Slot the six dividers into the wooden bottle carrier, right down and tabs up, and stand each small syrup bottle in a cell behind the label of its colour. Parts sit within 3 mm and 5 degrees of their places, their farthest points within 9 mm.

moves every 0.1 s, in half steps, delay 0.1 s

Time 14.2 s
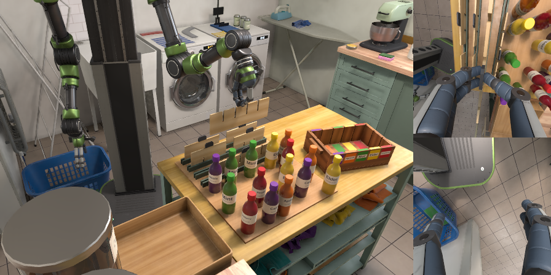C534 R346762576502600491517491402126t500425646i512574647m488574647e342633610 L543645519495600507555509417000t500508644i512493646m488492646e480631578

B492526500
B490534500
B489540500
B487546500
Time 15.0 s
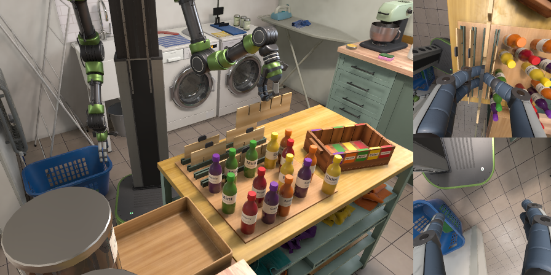C534 R374762591502600492516491402126t500425646i512574647m488574647e371633625 L572645533495600507555509417000t500508644i512493646m488492646e509631593

Lt500480489i500518490 B481565500
B480567500
B480567499
B481567499
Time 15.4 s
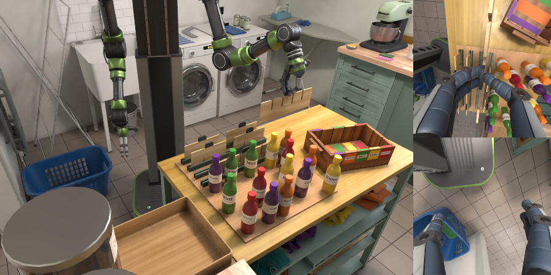C534 R400762603502600491516491402126t500425646i512574647m488574647e396633638 L597646546495600507555509417000t500508644i512493646m488492646e534631605

B481566500
B481563500
B482560500
B483556500
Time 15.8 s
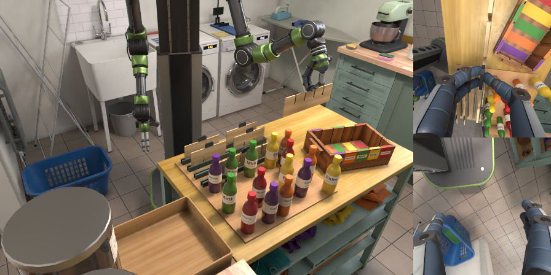C534 R426762616501600491516491402126t500425646i512574647m488574647e422633650 L624646558495600507554509417000t500508644i512493646m488492646e560631618

B485552500
B486547499
B488541499
B490534500
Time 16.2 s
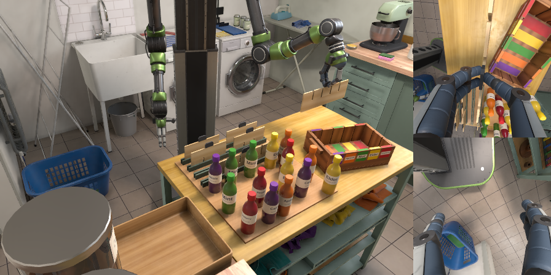C534 R447762627501600491516491402126t500425646i512574647m488574647e443633661 L644646569495600507554509416000t500508644i512493646m488492646e580631628

B493527500
B494519500
B496512500
hold
